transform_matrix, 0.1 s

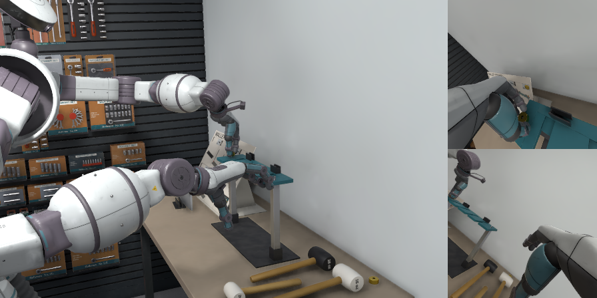R 564 -423 301, 55 15 -82, 79 21 57, 119, tips 21 -14 152, 30 130 154, 6 130 155. L 769 174 294, 1 -1 -100, -59 -81 1, 25, tips 21 -35 153, 30 -80 155, 5 -81 154. Base. Camera 114 -1455 693, 35 91 -22, 93 -37 -4
right matrix: -0.256 0.794 0.552 0.564 0.967 0.210 0.148 -0.423 0.002 0.571 -0.821 0.301; gripper: 0.119; thumb: 0.021 -0.014 0.152; index: 0.030 0.130 0.154; middle: 0.006 0.130 0.155
left matrix: 0.809 -0.588 0.006 0.769 -0.588 -0.809 -0.013 0.174 0.012 0.007 -1.000 0.294; gripper: 0.025; thumb: 0.021 -0.035 0.153; index: 0.030 -0.080 0.155; middle: 0.005 -0.081 0.154
base: 0.000 0.000 0.000

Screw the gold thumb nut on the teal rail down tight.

right matrix: -0.257 0.793 0.552 0.563 0.966 0.210 0.149 -0.423 0.002 0.572 -0.820 0.301
left matrix: 0.847 -0.532 -0.003 0.767 -0.532 -0.847 -0.001 0.174 -0.002 0.003 -1.000 0.294; gripper: 0.018; thumb: 0.021 -0.039 0.153; index: 0.030 -0.075 0.155; middle: 0.005 -0.076 0.154
